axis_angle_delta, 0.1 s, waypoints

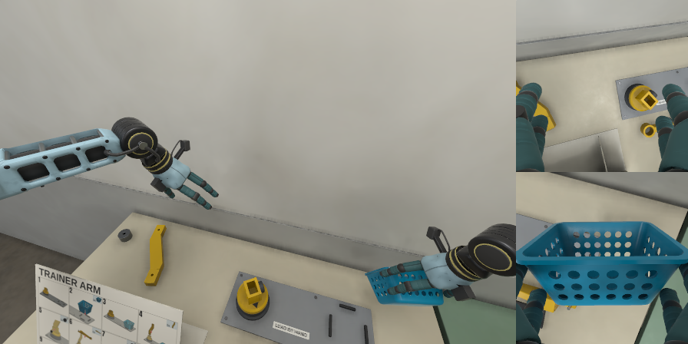R 468 -302 255, 18 13 -98, 21 -97 -9, 112, tips 18 -76 124, 19 78 123, -19 69 129, -19 -67 130. L 525 291 378, 30 -21 -93, -25 -96 14, 112, tips 19 66 131, 19 -66 131, -19 -66 131, -19 66 131. Base. Head 12 38. Camera 140 19 791, 77 17 -61, 22 -98 0

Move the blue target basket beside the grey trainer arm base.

right position: -0.1 -0.3 0.0; thumb: 0.0 1.1 0.5; index: 0.0 -1.6 0.7; middle: 0.0 -2.9 0.7; ring: 0.0 2.9 0.6
left position: -0.1 -0.3 0.1; rotation: 0.05 -0.96 -0.29 0.1
base: 0.0 -6.1 -2.5
